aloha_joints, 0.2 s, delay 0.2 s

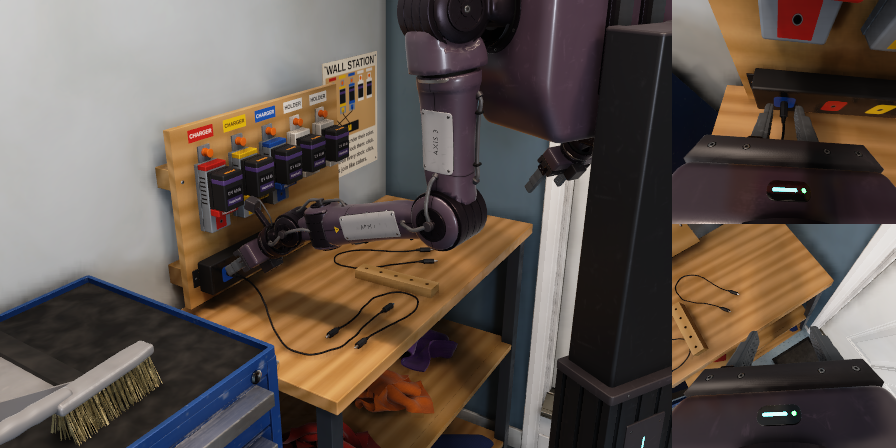R joints -38 0 15 129 -22 -50 13, 388 -278 219, 63 -1 -77, 0 -100 1, 74. L joints -4 -5 20 82 9 -22 -1, 533 415 110, 70 39 -60, 48 -87 0, 30. Torso joints 944. Base. Camera -725 763 719, 84 -39 -37, -43 -90 -3
[-0.076, -0.084, 0.357, 1.424, 0.155, -0.389, -0.012, 0.27, -0.661, -0.004, 0.258, 2.244, -0.381, -0.865, 0.230, 0.67, 0.944, 0.000, 0.000, 0.000]

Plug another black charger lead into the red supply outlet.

[-0.327, -0.133, 0.333, 1.785, 0.006, -0.422, 0.006, 0.27, -0.661, -0.004, 0.258, 2.244, -0.381, -0.865, 0.230, 0.67, 0.944, 0.000, 0.000, 0.000]
